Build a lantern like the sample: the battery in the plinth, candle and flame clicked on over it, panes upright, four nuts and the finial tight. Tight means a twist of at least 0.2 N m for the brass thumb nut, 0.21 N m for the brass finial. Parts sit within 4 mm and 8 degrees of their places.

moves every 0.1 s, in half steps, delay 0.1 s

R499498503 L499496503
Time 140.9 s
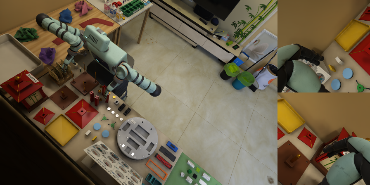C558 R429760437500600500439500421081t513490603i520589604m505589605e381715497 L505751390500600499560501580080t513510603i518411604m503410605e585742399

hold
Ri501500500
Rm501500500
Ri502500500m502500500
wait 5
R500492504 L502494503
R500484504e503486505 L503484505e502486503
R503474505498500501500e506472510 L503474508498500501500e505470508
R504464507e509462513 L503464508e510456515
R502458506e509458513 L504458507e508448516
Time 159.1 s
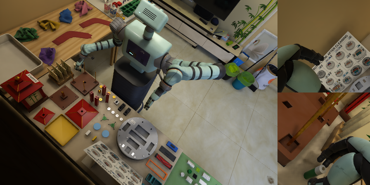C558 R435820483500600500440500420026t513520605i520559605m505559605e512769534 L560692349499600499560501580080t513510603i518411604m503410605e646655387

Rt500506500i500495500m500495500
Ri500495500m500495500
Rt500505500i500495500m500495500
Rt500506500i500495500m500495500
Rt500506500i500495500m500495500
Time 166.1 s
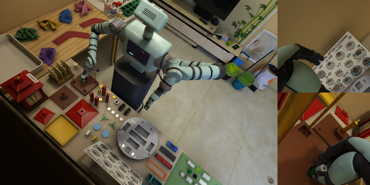C558 R451817449500600500439500420005t513530605i520548605m504549605e465751538 L560692349499600499560501580080t513510603i518411604m503410605e646654387

Rt500505499i499498500m500498499
Rt500499500i500500499m500501500
Rt500499500i500501499
Rt500498500i500502500m500502500
Rt500498500i500502500m500502500
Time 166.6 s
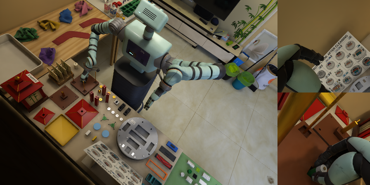C558 R451817449500600500439500420009t512528605i520550605m504550605e465751538 L560692349499600499560501580080t513510603i518411604m503410605e646654387

Rt500496500i500504500m500504500
Rt500491499i500509500m500509500
Rt500486500i500515501m501514500
Rt500483500i500518501m501517500
Rt500484500i500516500m501515500
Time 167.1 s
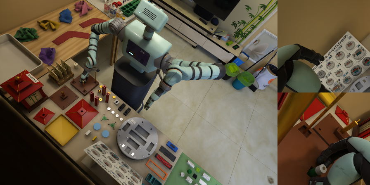C558 R451817449500600500439500420038t512514605i520565606m505565605e465751538 L560692349499600499560501580080t513510603i518411604m503410605e646654387

Ri500509500
hold
hold
hold
R500478500
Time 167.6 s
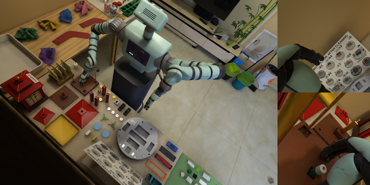C558 R451817449500600500439500420058t512504605i520574606m506574605e465751538 L560692349499600499560501580080t513510603i518411604m503410605e646654387

R500454500
R501432502
R501416502
R499402503
R495392508e459440510
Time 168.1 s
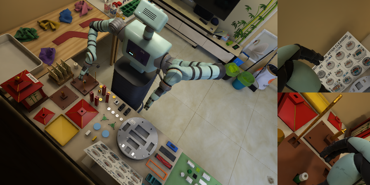C558 R450798449500600500439500420058t512504605i520574606m506574605e459743541 L560692349499600499560501580080t513510603i518411604m503410605e646654387

R490390518
R482392531
R467416552
R453448575
R447488584e540408562
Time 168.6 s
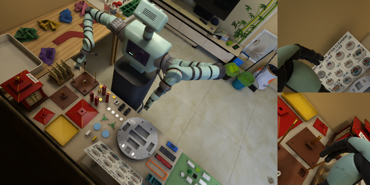C558 R443774461501600500439500420058t512504605i520574606m506574605e454713552 L560692349500600499560501580080t513510603i518411604m503410605e646655387

R446526582
R448554578501500502500
R453574571
R462580560
R469578548
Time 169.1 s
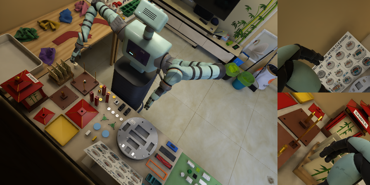C558 R430790481501600500440500420058t512504605i520574606m506574605e464711561 L560692349499600499560501580080t513510603i518411604m503410605e646655387

R474568538
R482556531
R487544525
R489534519
R493520512
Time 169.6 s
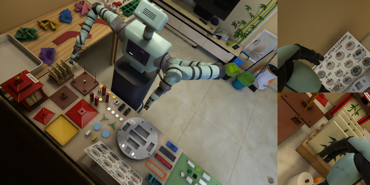C558 R424806489500600500440500420058t512504605i520574606m506574605e464718560 L560692349499600499560501580080t513510603i518411604m503410605e646655387

hold
R502498499
R502498499
hold
R500510500
